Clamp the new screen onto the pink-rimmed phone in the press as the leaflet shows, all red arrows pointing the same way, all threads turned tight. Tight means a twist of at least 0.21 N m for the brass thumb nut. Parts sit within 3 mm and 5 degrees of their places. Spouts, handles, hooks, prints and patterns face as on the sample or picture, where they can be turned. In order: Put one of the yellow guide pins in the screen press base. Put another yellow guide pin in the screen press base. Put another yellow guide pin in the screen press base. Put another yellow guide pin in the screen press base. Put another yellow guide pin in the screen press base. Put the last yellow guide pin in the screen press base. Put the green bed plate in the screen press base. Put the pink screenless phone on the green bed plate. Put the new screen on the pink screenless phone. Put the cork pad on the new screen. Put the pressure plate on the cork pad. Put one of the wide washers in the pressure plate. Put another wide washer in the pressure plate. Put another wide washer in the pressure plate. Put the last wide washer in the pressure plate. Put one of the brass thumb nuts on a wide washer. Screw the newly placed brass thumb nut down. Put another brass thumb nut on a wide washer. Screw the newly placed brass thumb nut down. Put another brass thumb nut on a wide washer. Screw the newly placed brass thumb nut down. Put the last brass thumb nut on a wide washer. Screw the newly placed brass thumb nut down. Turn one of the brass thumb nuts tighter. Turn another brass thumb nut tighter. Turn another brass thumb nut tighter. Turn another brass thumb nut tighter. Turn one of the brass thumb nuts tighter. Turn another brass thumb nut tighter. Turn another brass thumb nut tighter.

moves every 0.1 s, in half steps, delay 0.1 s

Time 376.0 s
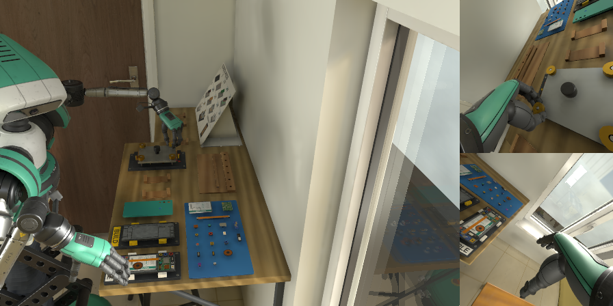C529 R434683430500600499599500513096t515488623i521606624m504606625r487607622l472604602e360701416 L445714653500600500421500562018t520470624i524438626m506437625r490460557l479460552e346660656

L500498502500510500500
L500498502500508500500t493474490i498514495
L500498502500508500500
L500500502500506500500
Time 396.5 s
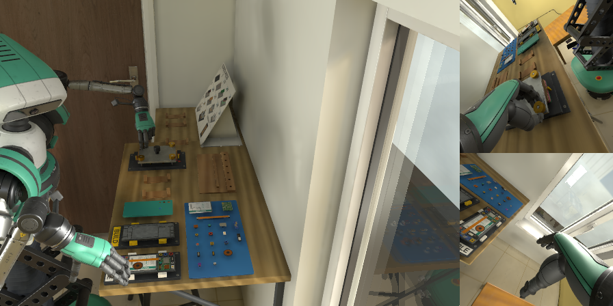C529 R434683430500600499599501513096t515488623i521606624m504606625r487607622l472604602e360701417 L415714650501600500467500594017t513469624i524435626m505439624r490457556l478458551e330650655

L494500498500518502500
L494500500500522500500
L494500500500522500500
L494500500502522502500t502474490i497521492m501506497
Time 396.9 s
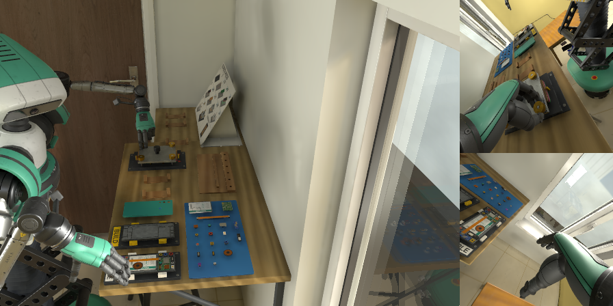C529 R434683430500600499599501513096t515488623i521606624m504606625r487607622l472604602e360701417 L415714650501600500475500597017t514469624i524434626m505439624r490457556l478458551e332652656

L494500500502522502500
L494500500500522500500
L492500500500520500500
L498498500500496500500
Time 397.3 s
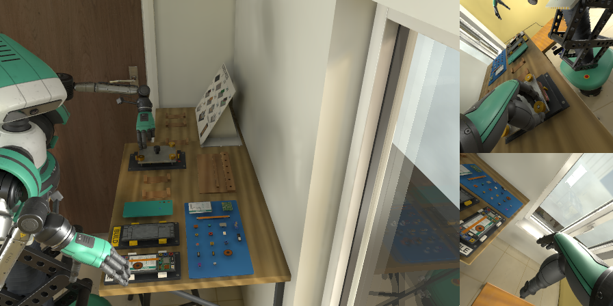C529 R434683430500600499599501513096t515488623i521606624m504606625r487607622l472604602e360701417 L415714650501600500489500599017t517469624i523434626m506440624r490457556l478458551e336654656

Lt498474490m500505498
L496498500500494500500
hold
hold
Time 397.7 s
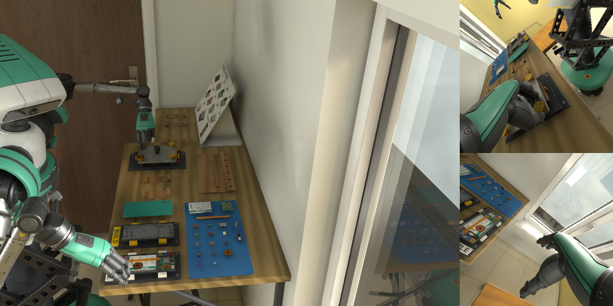C529 R433683430500600499599500513096t515488623i521606624m504606625r487607622l472604602e360701417 L415714650501600500487500599017t516469624i523434626m506440624r490457556l478458551e336653656

L492500498500508500500
L488502498500516500500
L488502498500522502500
L490502498500522502500t497474490
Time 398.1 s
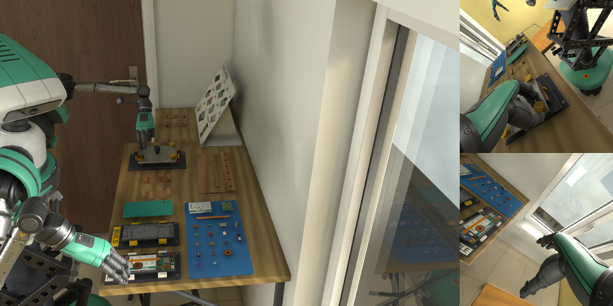C529 R434683430500600499599501513096t515488623i521606624m504606625r487607622l472604602e360701417 L415714650501600500491500600018t516469624i523434626m506440624r490457556l478458551e336654656

L498498500500498500500
hold
hold
hold
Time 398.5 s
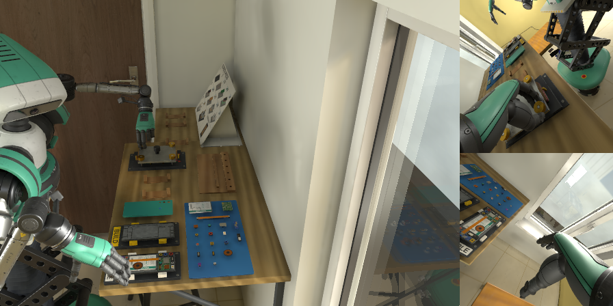C529 R434683430500600499599501513096t515488623i521606624m504606625r487607622l472604602e360701417 L415714650501600500493500600017t516469624i523434626m506440624r490457556l478458551e337654656

hold
L500500500500500500500
hold
L498498500
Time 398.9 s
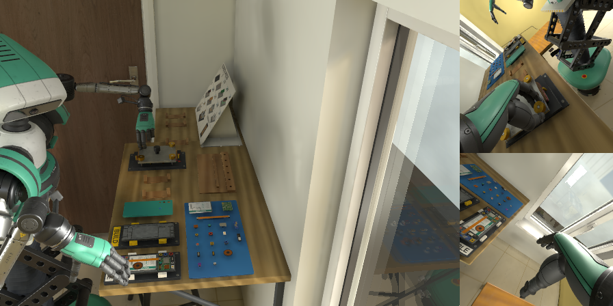C529 R434683430500600499599500513096t515488623i521606624m504606625r487607622l472604602e360701417 L415714650501600500493500600017t516469624i523434626m506440624r490457556l478458551e337654656

hold
L500500500500500500500
hold
hold
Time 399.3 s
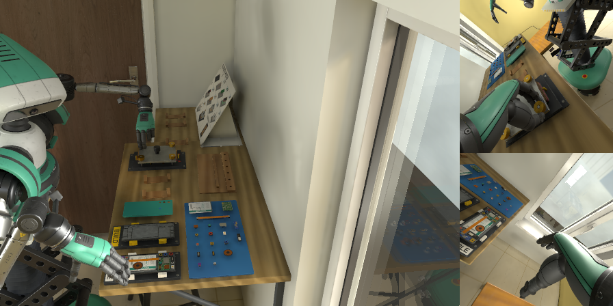C529 R434683430500600499599500513096t515488623i521606624m504606625r487607622l472604602e360701417 L415714650501600500492500600017t516469624i523434626m506440624r490457556l478458551e337654656

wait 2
Lt498487496i499511497m500502499
Lt499500500i500501500m500501500
Lt500501500i500499500m500499500
Lt500501500i500499500m500498500
Lt499501500i500498500m500497500
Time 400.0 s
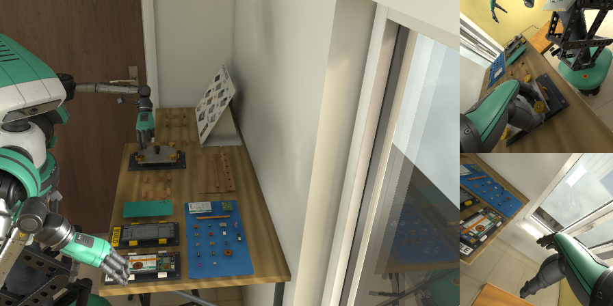C529 R433683430500600499599500513096t515488623i521606624m504606625r487607622l472604602e360701417 L416714650501600500492500600020t516471624i523433626m506439624r490457556l478458551e337654656

Lt499502500i500497500m500497500
Lt499508499i500493499m500490500r500502504l500501503
Lt499507500i500495500m500491501
Li500498500r500502507l501502506
